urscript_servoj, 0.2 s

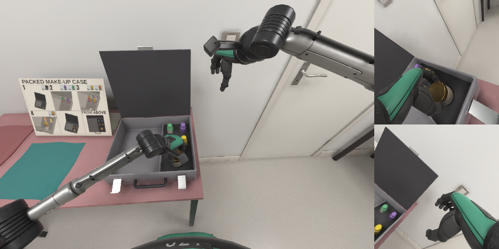R joints 85 54 -70 118 51 -73 55, 525 -131 381, 25 3 -97, 95 17 25, 65, tips 15 6 124, 21 87 125, 4 87 125, -12 88 122, -27 89 109. L joints 30 33 -56 112 25 -65 30, 421 21 87, -1 -1 -100, -85 53 1, 49, tips 15 -15 124, 24 -78 126, 6 -79 125, -10 -42 56, -22 -41 51. Torso joints 353. Base. Head -3 44. Camera 96 -4 611, 69 -4 -72, -5 -100 0
servoj([1.4787, 0.9447, -1.2280, 2.0670, 0.8903, -1.2818, 0.9538]) # right
rq_move(82) # right
set_thumb([0.015, 0.006, 0.124]) # right
set_index([0.021, 0.087, 0.125]) # right
set_middle([0.004, 0.087, 0.125]) # right
set_ring([-0.012, 0.088, 0.122]) # right
set_little([-0.027, 0.089, 0.109]) # right
servoj([0.5245, 0.5818, -0.9766, 1.9494, 0.4446, -1.1422, 0.5196]) # left
rq_move(126) # left
set_thumb([0.015, -0.015, 0.124]) # left
set_index([0.024, -0.078, 0.126]) # left
set_middle([0.006, -0.079, 0.125]) # left
set_ring([-0.010, -0.042, 0.056]) # left
set_little([-0.022, -0.041, 0.051]) # left
set_torso([0.353])
set_base([0.000, 0.000, 0.0000])
set_head([-0.0519, 0.7695])

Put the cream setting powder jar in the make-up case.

set_little([-0.028, 0.090, 0.110]) # right
servoj([0.5192, 0.5789, -0.9799, 1.9363, 0.4396, -1.1293, 0.5172]) # left
rq_move(165) # left
set_thumb([0.016, -0.033, 0.121]) # left
set_index([0.023, -0.068, 0.125]) # left
set_middle([0.006, -0.069, 0.123]) # left
set_little([-0.021, -0.041, 0.051]) # left
set_base([0.000, 0.000, 0.0002])
set_head([-0.0527, 0.7678])
